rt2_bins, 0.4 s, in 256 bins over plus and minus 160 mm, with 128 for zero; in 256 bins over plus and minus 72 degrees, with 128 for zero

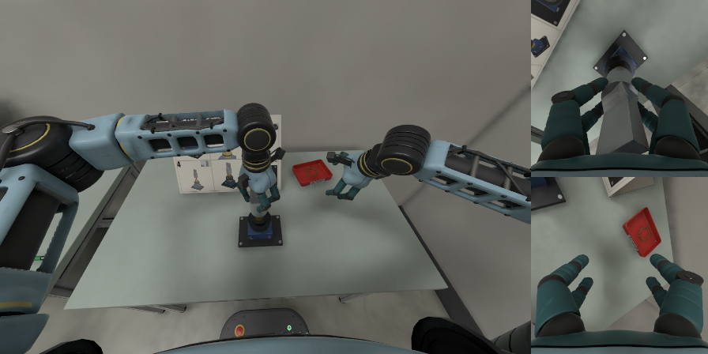R 461 -238 206, 46 9 -88, 85 -34 41, 80, tips 18 -48 131, 19 48 131, -19 48 131, -19 -48 131. L 402 1 206, 0 1 -100, -73 -68 0, 29, tips 19 23 131, 19 -22 131, -19 -22 131, -19 23 131. Base. Camera 132 -5 606, 65 -3 -76, -5 -100 0

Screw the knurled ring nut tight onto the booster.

0 128 128 128 128 128 128 71 128 128 128 128 128 128 128 128 128 128 128 128 127 127 128 128 128 66 223 128 128 128 128 128 128 128 128 128 128 128 128 128 128 128
